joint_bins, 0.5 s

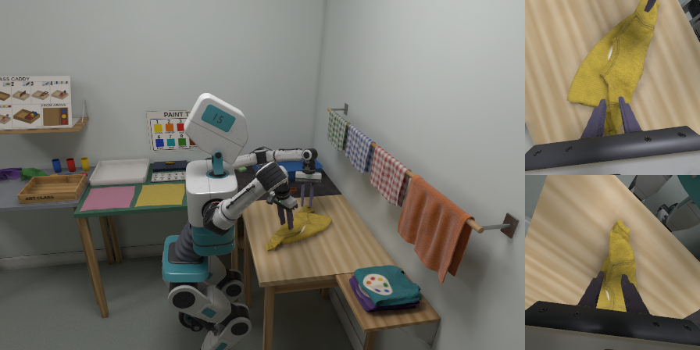R joints 144 23 -127 123 -59 52 48, 374 -71 95, 18 10 -98, -50 87 -1, 41. L joints 87 28 -71 77 95 -99 -56, 525 115 81, -7 -23 -97, -96 28 0, 30. Torso joints 210. Base. Camera -12 -1416 1024, 17 88 -44, 98 -18 2

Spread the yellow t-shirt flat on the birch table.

123 124 123 131 119 119 135 82 122 129 127 130 125 133 127 59 128 128 128 128
